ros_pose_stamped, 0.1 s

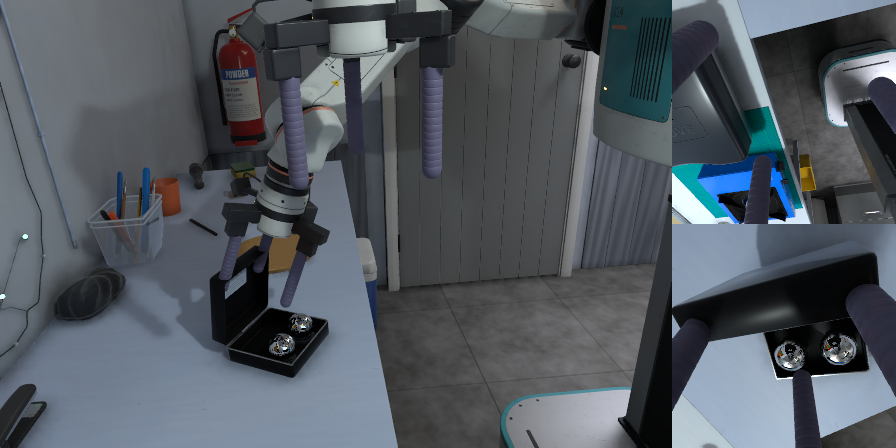R 758 165 108, 38 0 -93, 3 -100 1, 90. L 609 368 339, 0 0 -100, 0 -100 0, 116. Camera 644 812 465, -1 -92 -39, -100 4 -7
right_pose: {position: {x: 0.7578, y: 0.1651, z: 0.1079}, orientation: {x: 0.981, y: 0.016, z: 0.193, w: 0.002}}
right_gripper: {position: 0.0902}
left_pose: {position: {x: 0.6088, y: 0.3678, z: 0.3391}, orientation: {x: 1.000, y: 0.000, z: 0.000, w: 0.000}}
left_gripper: {position: 0.1160}

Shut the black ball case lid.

right_pose: {position: {x: 0.7235, y: 0.1838, z: 0.1080}, orientation: {x: 0.988, y: 0.016, z: 0.155, w: 0.001}}
right_gripper: {position: 0.0901}
left_pose: {position: {x: 0.6090, y: 0.3680, z: 0.3388}, orientation: {x: 1.000, y: 0.000, z: 0.000, w: 0.000}}
